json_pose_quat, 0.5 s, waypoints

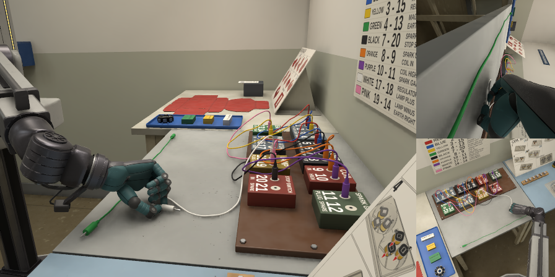R 656 -249 3, 80 -16 -57, 20 98 0, 0, tips 18 38 103, 19 61 104, 6 35 84, -8 30 76, -18 31 67. Base. Camera 848 -754 314, -20 93 -30, 98 20 -2
{"arm": {"position": [0.656, -0.249, 0.003], "rotation": [0.459, 0.087, 0.883, -0.046], "gripper": 0.000, "thumb": [0.018, 0.038, 0.103], "index": [0.019, 0.061, 0.104], "middle": [0.006, 0.035, 0.084], "ring": [-0.008, 0.030, 0.076], "little": [-0.018, 0.031, 0.067]}, "base": [0.000, 0.000, 0.000]}

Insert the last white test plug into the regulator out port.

{"arm": {"position": [0.656, -0.251, 0.015], "rotation": [0.459, 0.086, 0.883, -0.048], "thumb": [0.018, 0.042, 0.101], "index": [0.019, 0.057, 0.103], "middle": [0.006, 0.032, 0.076], "ring": [-0.008, 0.029, 0.069], "little": [-0.016, 0.030, 0.060]}}
